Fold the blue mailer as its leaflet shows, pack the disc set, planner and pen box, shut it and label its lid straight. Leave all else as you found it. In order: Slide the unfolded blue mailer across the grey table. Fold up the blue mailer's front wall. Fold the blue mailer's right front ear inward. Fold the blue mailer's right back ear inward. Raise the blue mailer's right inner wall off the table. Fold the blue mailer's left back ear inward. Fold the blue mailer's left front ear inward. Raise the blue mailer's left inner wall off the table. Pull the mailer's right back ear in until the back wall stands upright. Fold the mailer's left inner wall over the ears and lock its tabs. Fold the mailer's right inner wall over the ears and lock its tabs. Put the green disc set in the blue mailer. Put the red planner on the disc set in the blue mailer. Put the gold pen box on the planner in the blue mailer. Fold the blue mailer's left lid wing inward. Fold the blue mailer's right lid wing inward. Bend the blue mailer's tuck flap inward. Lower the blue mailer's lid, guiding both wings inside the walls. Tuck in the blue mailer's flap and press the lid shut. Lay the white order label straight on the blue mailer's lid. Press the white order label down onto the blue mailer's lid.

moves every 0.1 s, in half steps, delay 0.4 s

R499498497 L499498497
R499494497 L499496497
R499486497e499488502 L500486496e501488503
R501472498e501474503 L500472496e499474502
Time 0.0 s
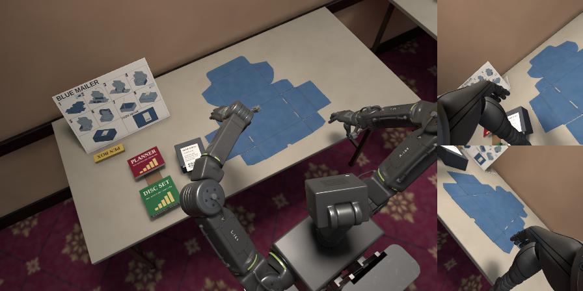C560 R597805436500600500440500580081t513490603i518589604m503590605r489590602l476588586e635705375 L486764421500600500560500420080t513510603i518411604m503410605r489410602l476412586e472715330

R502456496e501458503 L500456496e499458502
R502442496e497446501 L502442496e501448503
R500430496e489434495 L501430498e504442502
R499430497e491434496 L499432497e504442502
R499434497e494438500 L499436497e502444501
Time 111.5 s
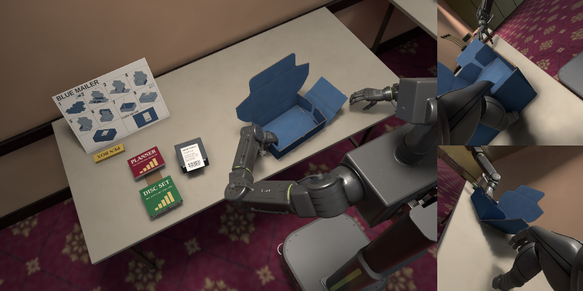C560 R629829480453588506413453513062t513502605i517576605m503576606r490577602l477578591e699766419 L527835432494600496415492448005t514466603i519448605m503449604r489449601l477449592e498771354

L497502497r500501500
L495504496r500501500
L495510496502500496500t500498499i500501499
L497516497504500495500
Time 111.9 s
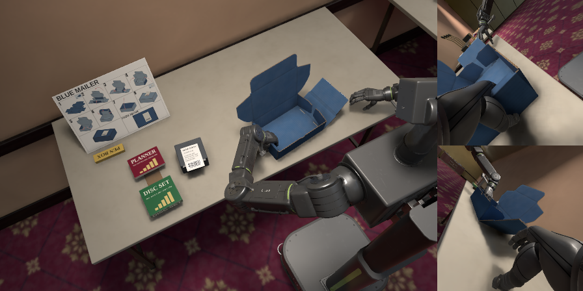C560 R629829480453588506413453513062t513502605i517576605m503576606r490577602l477578591e699766419 L527835432494600496415493448012t514470603i520445605m503446604r489446601l477446592e498771354

L499522497506500492500t501497499
L500526496504500491500t500502501i499499501m500500501r500498501l500498500
L498528495502500490500t499500501i498499501r500502501l500501500
L498528495t500492498i498503499m500502499r500502501
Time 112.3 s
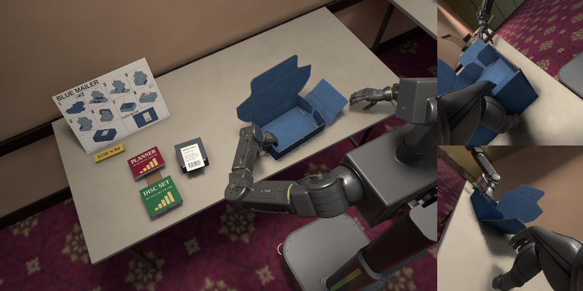C560 R629829480453588506413453513062t513502605i517576605m503576606r490577602l477578591e699766419 L527836432495600496415494448012t514470603i520445604m503445604r489446601l477445592e498771353

Lt500486495i499507498m500503498
Lt500491497i499503499m500502499r500502499
Lt500493498l501501500
Lt499495499i500501500m500501500
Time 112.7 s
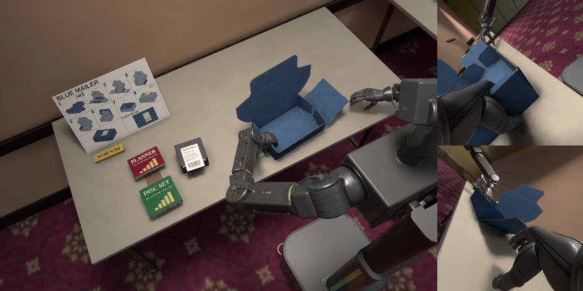C560 R629829480453588506413452513062t513502605i517576605m503576606r490577602l477578591e698766419 L527836433498600500414498449015t514473604i519444605m503445605r489446602l476444592e499772353

Lt499496499r500501500
Lt499497499i500500501
Lt499499500i500499501m500500501
L497522492494500498500t499499500i500499500
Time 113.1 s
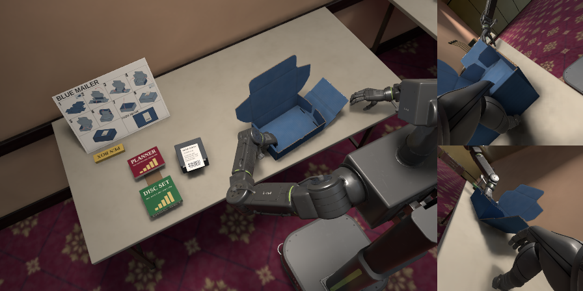C560 R629829480453588507413452513062t513502605i517576605m503576606r490577602l477578591e698766419 L527836433498600502414499449013t514472603i517446604m503446604r489447602l476446592e499772353

L497514492493500501500t499500500i500498500
L497502492490500504500m500499500
L496492494489500506500t500494498i500502499m500501499
L500490496491498505500t501483494i500509498m500505498r501503499
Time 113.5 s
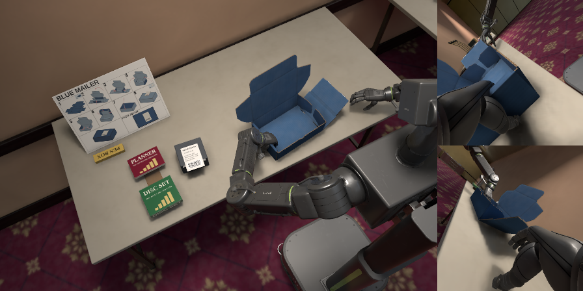C560 R629829480453588506413452513062t513502605i517576605m503576606r490577602l477578591e698766419 L527836433498600501414499449015t514473604i518446605m503446605r489447602l476447592e499772353

L503490497t503472487i499515495m500509496r501505498
Lt504471485i499516494m501509496r501506498
R502498496 Lt503473485i499515494m501509497r500505498l500501500
Li500516494r500502499l500502500
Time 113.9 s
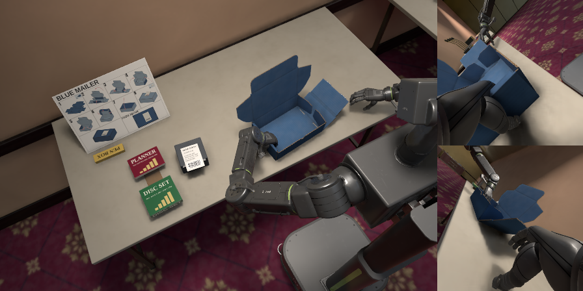C560 R629829480453588506413453513062t513502605i517576605m503576606r490577602l477578591e698766419 L527836433495600498414495449015t513472604i518444605m503445605r489446603l477447592e498771353

Lm500508497l500503500
Lt503473485i499517494m500509497
L501498498m500508497
Li499516493
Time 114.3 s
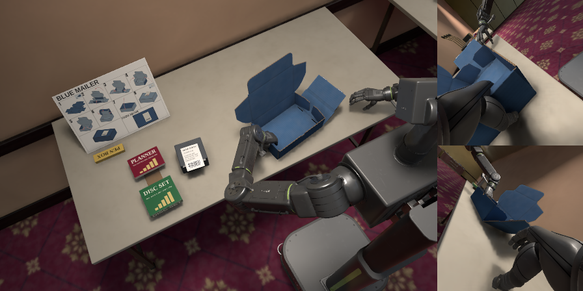C560 R629829480453588506413453513062t513502605i517576605m503576606r490577602l477578591e699766419 L527835432494600496415493448004t514465602i517448604m504449604r490450601l477447592e498771354

hold
hold
Lt501483492i500510496m500505498r500501500
L499500497t500497499i499502500m500501500r500501500
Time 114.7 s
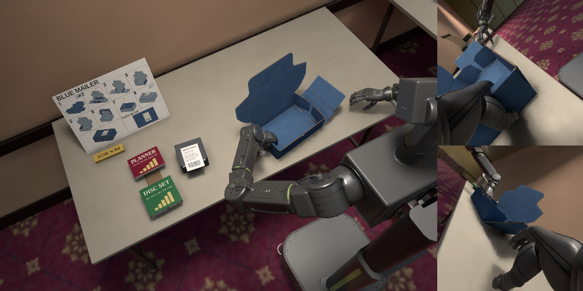C560 R629829480453588506413453513062t513502605i517576605m503576606r490577602l477578591e699766419 L527835432494600496415493448003t514466603i516449605m503450604r490451601l476450592e498771354

Lt500501500i499499500m500499500r500499500l500499500
Lt500501500i499498500m500498500r500498500l500498500
Lt500501500i500498500m500498500r500497500l500497500
Lt500501499i500498500m500497500r500497500l500497500
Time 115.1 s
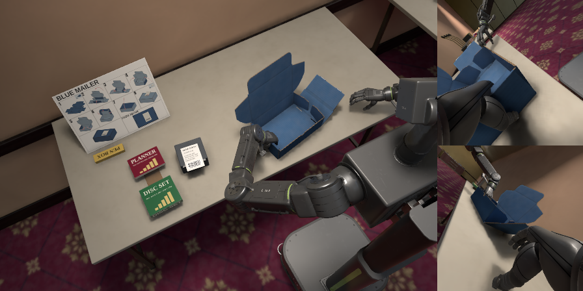C560 R629829480453588506413453513062t513502605i517576605m503576606r490577602l477578591e699766419 L527835432494600496415493448004t514466603i517449605m503450605r490451601l477450592e498771354

Lt500501499i500498500r500497500l500497500
Lm500498500r500499500
Li500499499m500499499
L497500497
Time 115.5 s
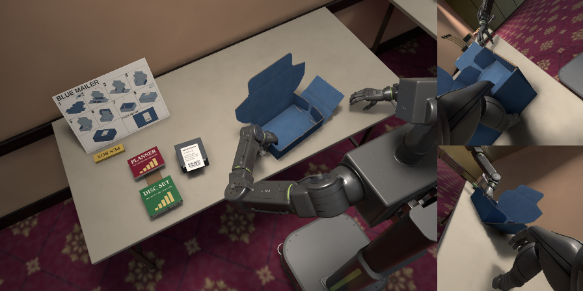C560 R629829480453588506413453513062t513502605i517576605m503576606r490577602l477578591e699766419 L527835432494600496415493448010t514470604i516446605m503448605r490449601l476448592e498771354

L495502496
L495506496t499502501i502498501m500499501r500499501l501499500
L497510497501500498500t499494499i502503500m500501500r500500501l501500500
L499514497502500494500t501483494i501509498m500504499
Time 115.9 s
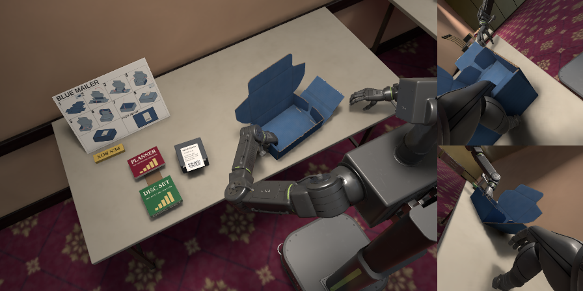C560 R629829480453588506413453513062t513502605i517576605m503576606r490577602l477578591e699766419 L527835432494600496415493448015t514472603i516444605m503445605r490447601l476446592e498771354

L499520497505500493500t502480492i500511497m500506498
L501524498506500492500t501485494i500507498m500503499
L502528496t500492497i500503499m500501500r500502500l500502500
L502530496503500493500t500497499i500501500m500499501
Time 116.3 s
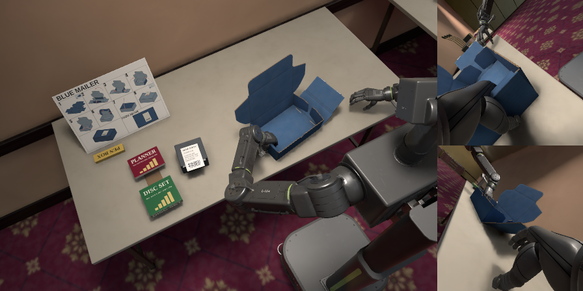C560 R629829480453588506413453513062t513502605i517576605m503576606r490577602l477578591e699766419 L527836432494600496415493448016t514472604i517443605m503444605r490446602l477445592e498771353

L502532496t499499500i500499501
Lt499500500i500497501m500498501
Lt499501501i500496502
Lt499501501i500495502
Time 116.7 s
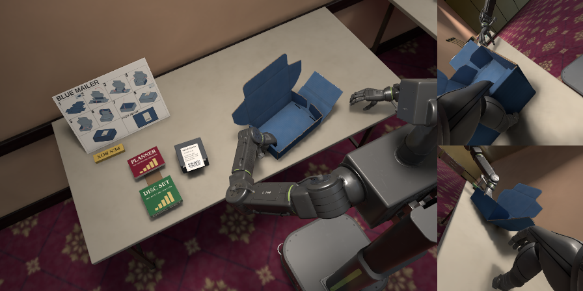C560 R629828480453588507413452513062t513502605i517576605m503576606r490577602l477578591e698766419 L527837432498600500415498448007t514468602i518448603m503448603r490448602l477447592e499772353

Lt499501501i500494502m500496502
Lt499501500
Li500493502
L498528495496498498500
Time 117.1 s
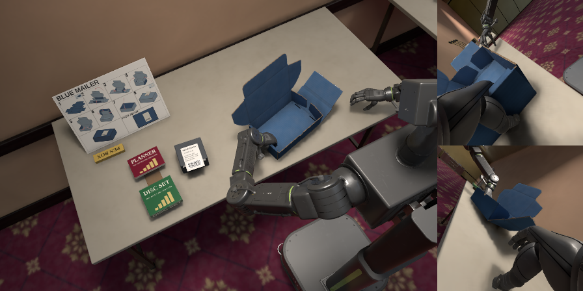C560 R630829480453588507413452513062t513502605i517576605m503576606r490577602l477578591e698766419 L527837433499600501415500448009t514471603i518450603m503449603r490449602l477448592e499772353

L498518495494492500500t500501500
L499510497492484503500
L499502497491480505500i500493502
L499496497491480505500t500503500i500495502r500496500l500495500
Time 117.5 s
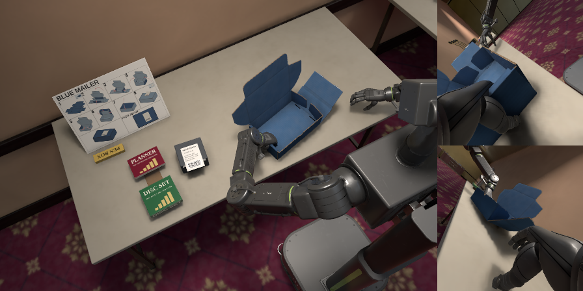C560 R630829480453588507413452513062t513502605i517576605m503576606r490577602l477578591e698766419 L527837433499600501415499448011t513473604i518450603m503449603r490449602l477448592e499772353

L499494497494482504500m500496501
L499494497t500501500i500500501m500503501r500504500l500505500
L501494498498492499500t500501500i500499500r500504500l500505500
Lt500498500i500502500m500501500r500504500
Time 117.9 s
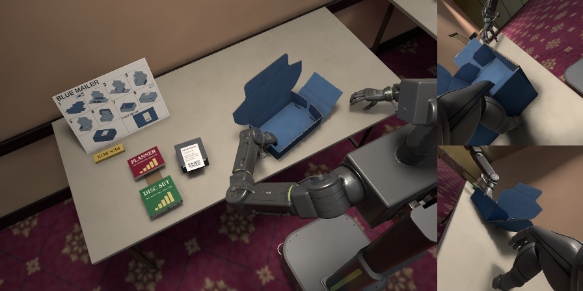C560 R629829480453588506413453513062t513502605i517576605m503576606r490577602l477578591e698766419 L527836433496600498419495442013t513474604i518448604m503447604r490449602l477447592e499772352

Lt502483495i500508498m500502498
Lt503471488i499515495m500505497r500503499
Lt504468484i499517493m500508496r500506498
Lt503475487r500504499
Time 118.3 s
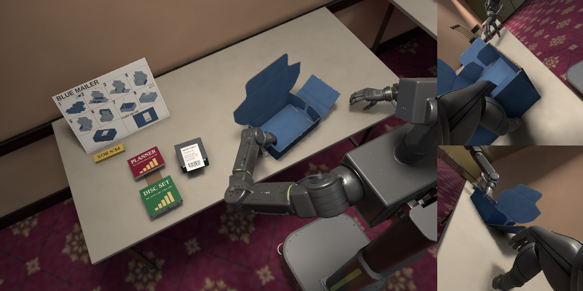C560 R629829480453588506413453513062t513502605i517576605m503576606r490577602l477578591e699766419 L527836433495600495423493437017t513476604i518446605m503448606r490449602l476449592e498772351

Lt503474486i500519492m501507497l501502500
Lm501508497r500503499l501503500
L501500498502504501500t503473485
L500498500502508501500t503472485i503519492l500503500
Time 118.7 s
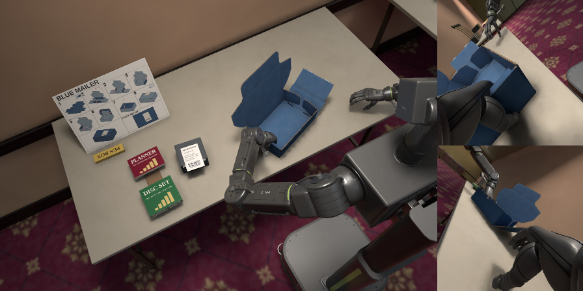C560 R629829480453588506413453513062t513502605i517576605m503576606r490577602l477578591e699766419 L527836433495600495423493437004t514467602i517450604m503451604r490453601l476449592e498771352

L499498502502516501500r501502500
L499498502501522498500
L498500504501528498500
L498500504501528498500t501471484i498518492r500503499
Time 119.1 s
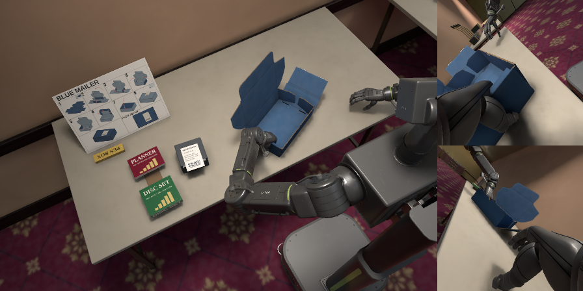C560 R629829480453588506413453513062t513502605i517576605m503576606r490577602l477578591e699766419 L527836433494600495422492438003t514467603i515450605m504452604r489455601l477452592e498771352

L498500504500528500500
L498502504500524500500
L499506502i503519491r500503499
L500512500503510499500
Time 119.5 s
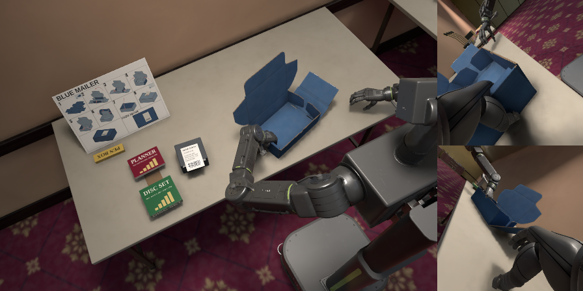C560 R629829480453588506413453513062t513502605i517576605m503576606r490577602l477578591e699766419 L527836434494600496415493449003t515468603i517451605m504452604r490455601l477454592e499771355

L501514498
L502518496501502498500
L500518496t499471484i497518491m500505498
L500520496
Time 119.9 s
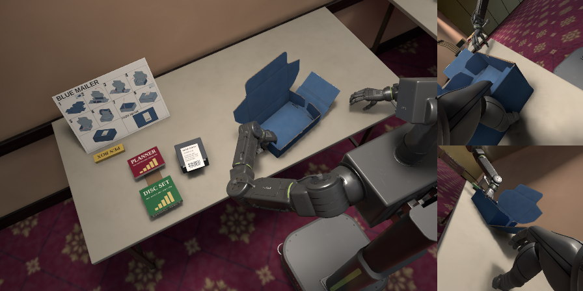C560 R629829480453588506413453513062t513502605i517576605m503576606r490577602l477578591e699766419 L527836434493600496410492457003t515467603i517450605m504453604r490456601l477454592e500771358

Lt501470483i496516493m500505498
hold
hold
hold
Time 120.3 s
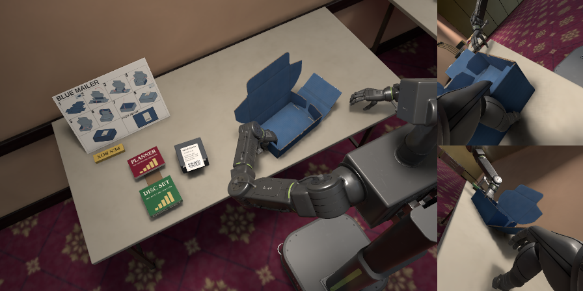C560 R629829480453588506413452513062t513502605i517576605m503576606r490577602l477578591e698766419 L527836435493600497409493458003t517469603i523452605m504455603r490458600l477454592e500771358

hold
L500516496t500481491i498510496m500503499
L500514496t500497499i500502500m500501500
L500508496t500501500i500499500m500499500r500499500l500499500
L499500497t500501500i501498500m500498500r500498500l500498500
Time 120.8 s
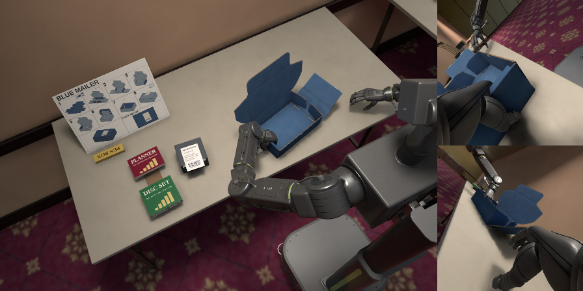C560 R629829480453588506413452513062t513502605i517576605m503576606r490577602l477578591e698766419 L527837435493600497409493458002t517468603i519451605m504455603r490458600l477454592e501771359

L497494497t500501500i501497500m500497500r500497500l500497500
L497482497i501496500m500497500r500497500l500497500
L499460497501492498500t498507500i500492500m500492501r500492501l500492500e480482490
L499434497502484494500t496508500i499491500m500492501r500491501l500492500
L499418497502478494500t495508500i498492500m500494501r500490501l500493500
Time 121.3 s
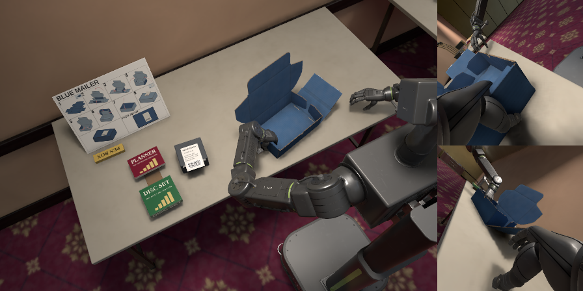C560 R629829480453588506413453513062t513502605i517576605m503576606r490577602l477578591e698766419 L527837435493600497409493459006t517472604i519451604m504454603r490457600l477453592e501771359

L497412497505476493500t495505501i498495501m500497501r500493501l500495500
L492416494505474493500i499500501m500498501
L485424494505476493500t499498500i500503500r500498500
L479444489502480494500t501492499i500502499m500502499r500502500l500503500
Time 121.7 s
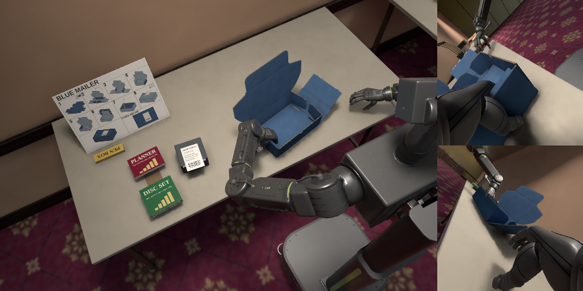C560 R629829480453588506413453513062t513502605i517576605m503576606r490577602l477578591e699766419 L527832435494600497411494456021t516478604i519442605m504446604r490449601l477445592e498769357

L477466488502486494500t502483497i500505499m500505498
L481490488t503476494i499509498m500507498
L487506490t503473491i499510497m500508497r500502500
L494516493t502483494i500506498m500506498
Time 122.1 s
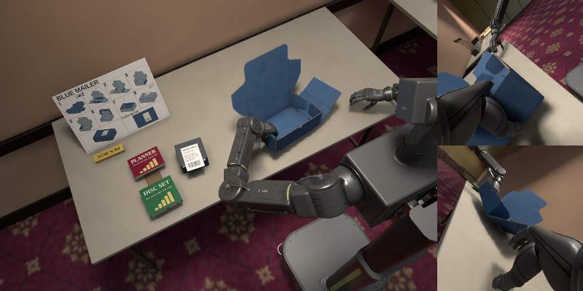C560 R629829480453588506413453513062t513502605i517576605m503576606r490577602l477578591e699766419 L526819435498600499417498444031t512484605i518439606m503441606r490443602l477441592e493765352

L497520497t501491498i500503500m500503500r500503500l500503500
L499520497t500497499i500500501m500501501
L501520498t499498500i500499501
L501516498t498499499i500499500
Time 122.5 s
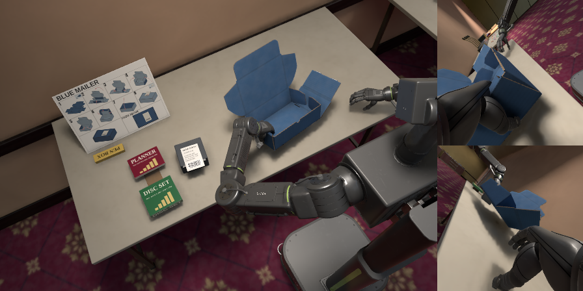C560 R629829480453588506413453513062t513502605i517576605m503576606r490577602l477578591e699766419 L523815433500600499421500439014t513472603i517445604m504445604r490445602l477444592e491764349

L501512498t498499499i500498500m500500499
Lt499498499
Li500498501m500500499
Lt500497500m500500501
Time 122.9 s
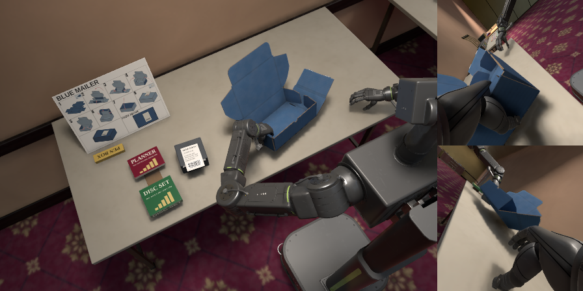C560 R629829480453588506413453513062t513502605i517576605m503576606r490577602l477578591e699766419 L522818433500600499421500439016t514474604i517444605m503446605r490447602l477446592e492765349

hold
Li500499500
hold
R501496498t500502500i500497500m500497500r500498500l500497501
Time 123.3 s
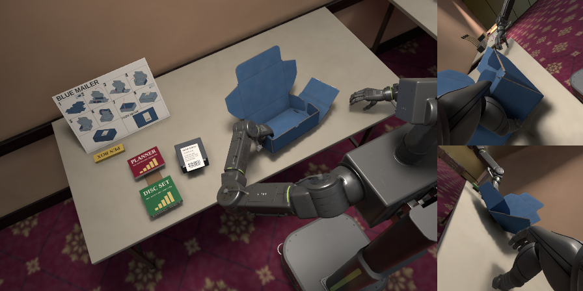C560 R629829480453588506413453513062t513502605i517576605m503576606r490577602l477578591e699766419 L522820433500600499421500439022t512478604i517442605m503445604r490447602l477447592e492766349

R503486497501500498500t500508500i500491500m500492500r500492500l500492501 L498502499
R509468495502498496500t500511500i500487500m500488500r500488500l500489501 L498508504499504502500t500497500
R514438493502494494500t500511500i500488500m500488500r500488500l500488500 L498516510498508504500
R522410489501490492500t500510500i500495500m500494499r500495500l500496500 L497524514498512506500t500498499r500501500
R519390486502488490500t500503500i500496500m500496500r500495500l500496500 L495530517497512507500
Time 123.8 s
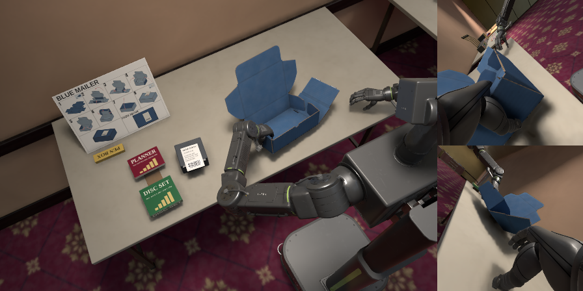C560 R629829480453588506413453513061t513502605i517576605m503576606r490577602l477577591e699766419 L523820433500600499421500439023t512479605i517441605m503445606r490447602l477447592e492766349

R506382481503486488500t500503500i500498500m500498500 L495534522497514507500
R469396474503486486500 L495536522497514507500
R430418469502484486500t500509498i500495499m500497499 L495536522495514507500
R396442468502486486500t500502500i501500500m500499500 L495534517495512507500
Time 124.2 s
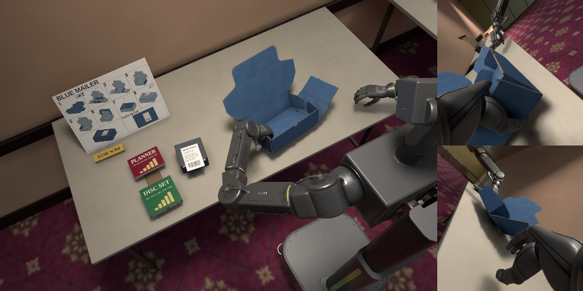C560 R631821480455589506411455510035t513515605i517562605m503563606r490564602l477564592e703760419 L522822434499600499419498442023t513478605i517441605m503445606r490447602l477447592e494766351

R379460468503486488500i500501500 L495532513496510505500m500501499
R373468467503488488500m500501500 L498530506
R371472466502488490500 L498526504499504502500
R369474466503488488500t500499500 L500520500
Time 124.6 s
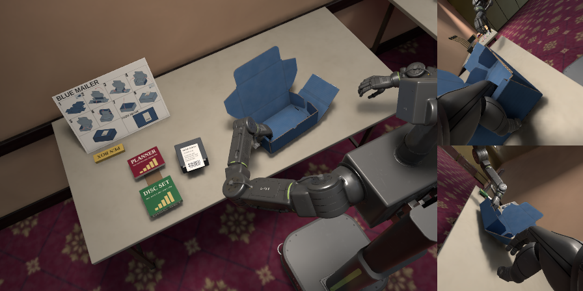C560 R629805476462592504408462503028t513519604i517559605m503560605r490561602l477562592e709747421 L521828438495600497415494448022t512478604i517441605m503445606r490447602l477447592e497768357

R369476466503488488500 L501516498t500496500i500501500
R368482467503486488500 Lt501491498i500504499m500502500r500502499
R367488471505488489500 Lt501485496i500507498m500503499
R366496473503488488500 Lt502482494i500508498m500504499r500502499
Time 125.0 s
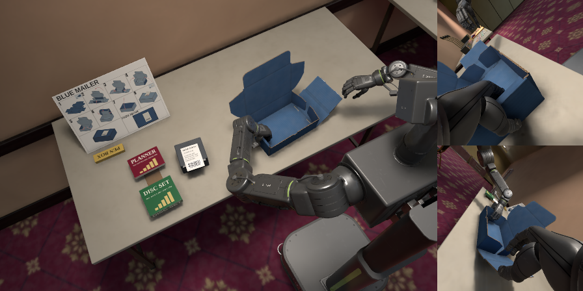C560 R610799472468595503405468496029t513519605i517560605m503560605r490561602l477562592e702750428 L521833440493600495413492452022t512478604i517441605m503445605r490447602l477447592e500769362

R366500473503488488500 Lt501486496m500504499r500502500
R368506474503488488500 Li500505499m500505499r500503499l500501500
R368510474505488489500 Lt500494499i500505499m500505499r500501500
R368514474505488489500 Lt500493498i500506498m500506498r500501500l500502500
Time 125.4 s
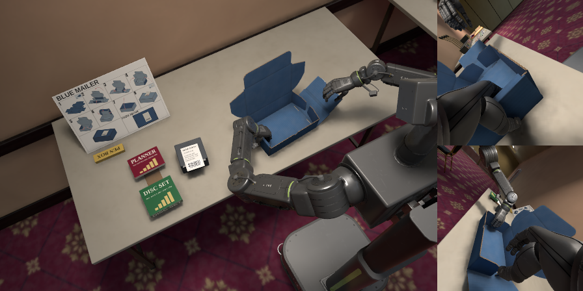C560 R589797467475597502404475489030t513518605i517560605m503560605r490561602l477562592e688756437 L521834440493600495412492452015t513474604i517445604m503447605r490448602l477447592e501769362

R368516474505488489500 Lt501492497i500506498
R367518476503488488500 L499502497l500502500
R369518476504488491500 Lt501491497r500501500
R370522479504488491500
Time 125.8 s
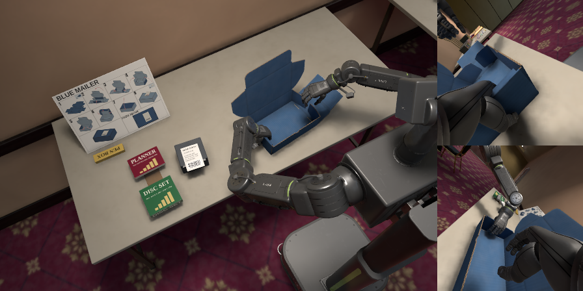C560 R568798463481598501403482482030t513518605i517560605m503560605r490561602l477562592e668760444 L521835440493600495412492453005t513467602i518448604m503449604r490450601l477447592e501770362

R371528482 Li499506498r500502500
R374534485502494496500
R383536489
R406532492 Lt500492497m501506498r500503499
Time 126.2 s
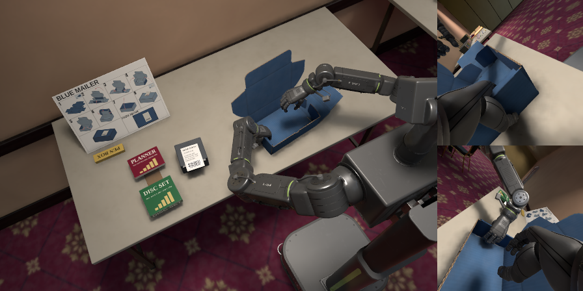C560 R545801459488599502404489474030t513518605i517560605m503560605r490561602l477562592e640761446 L521835440493600495412492453005t513467602i518448604m503450604r489450602l476450592e501770362

R433524494
R463514496
hold
hold
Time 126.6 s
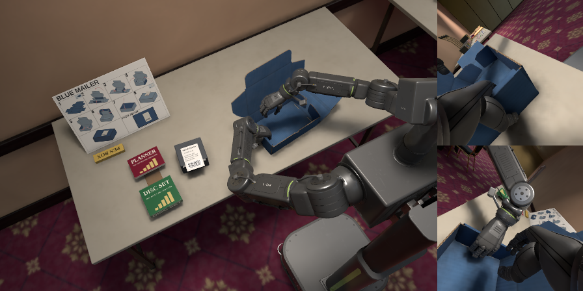C560 R527806457491600502405492471030t513518605i517560605m503560605r490561602l477562592e623760442 L521835440493600495412492453005t513467602i517448604m503450604r489451602l476450592e501770362

hold
hold
hold
hold
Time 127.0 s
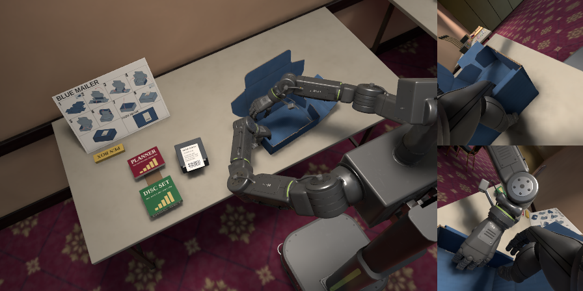C560 R518809457491600502405492471030t513518605i517560605m503560605r490561602l477562592e612758437 L521835440493600496412492453005t513467602i517449604m504450604r489451602l476450592e501770362

hold
R504500500
hold
Lt500492498r501503499
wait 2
R500504500503498499500
R498510499504496500500
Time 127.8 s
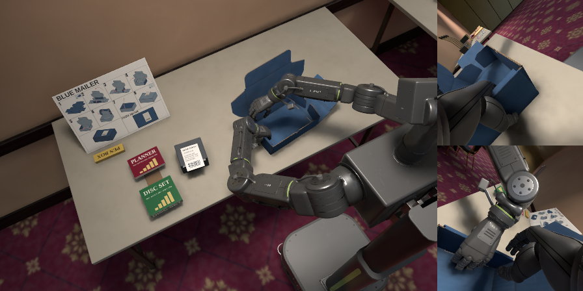C560 R518809457491600502405492471030t513518605i517560605m503560605r490561602l477562592e612758437 L521835440493600496412492453005t513467602i517449604m504450604r489451602l476450592e501770362

R494520500508490501500
R491530501511486500500e472488484
R492534499511486500500e467488484
R494532500508490501500e471490486
R498528499e477496486
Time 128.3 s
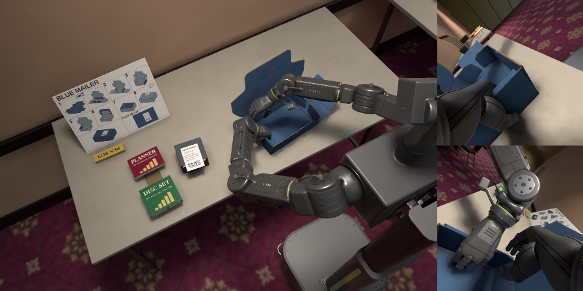C560 R518810457491600503405492470030t513518605i517560605m503560605r490561602l477562592e612758437 L521835440493600495412492453005t513467603i517449604m504450604r490452602l476450592e501770362

R501526498e481498488
R503524499 Li500507498r500504498l500501500
R504528500
R504530500
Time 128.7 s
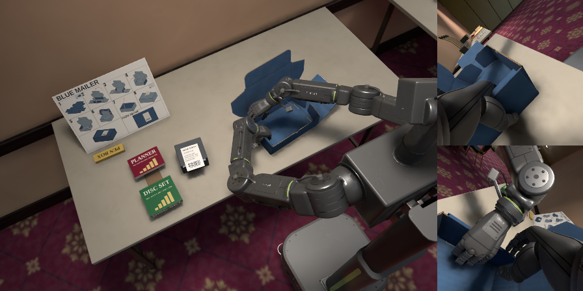C560 R517815457490599507407494463030t513518605i517560605m503560605r490561602l477562592e607757435 L521835440493600495412492453005t513467603i517449604m504450604r490452602l476450592e501770362

R506532500502500496500i501501502
Ri501502502m500502501
Rm500503502
Ri501503503
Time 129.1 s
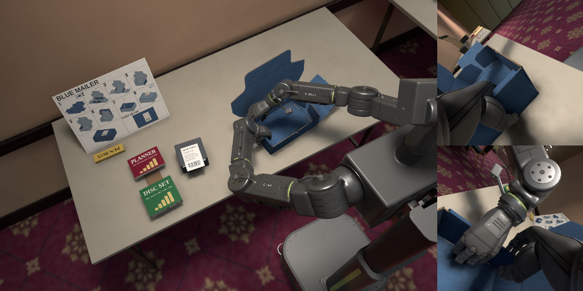C560 R516817457488599508408492462029t513518605i517559604m503559604r490561602l477562592e606757434 L521835440493600496412492453005t512467603i517449604m504450604r489452602l476450592e501770363

Ri501504503m500504502
hold
Rm500504502
Ri501504502m500505501
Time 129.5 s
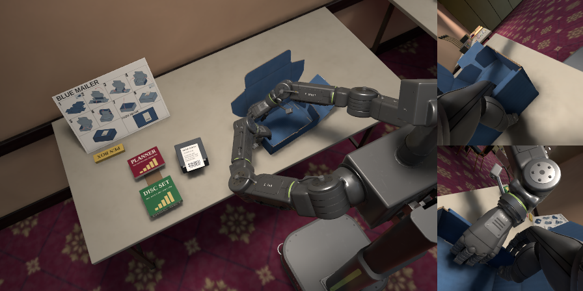C560 R516817457487599507408491462028t513518605i517559604m503558604r490561602l477562592e605757433 L521835440493600496412491452005t512467603i517449604m504450604r489452602l476451592e501770363

R504522500m500506503e493494497 Lt501493498i500505499m500505499
R506514500503500493500m500507504e496488505 Lt501494498m500504499
R506502500504498491500e496482509 Lt501495499i500504499r501503499
R506492500i500499500m500508504
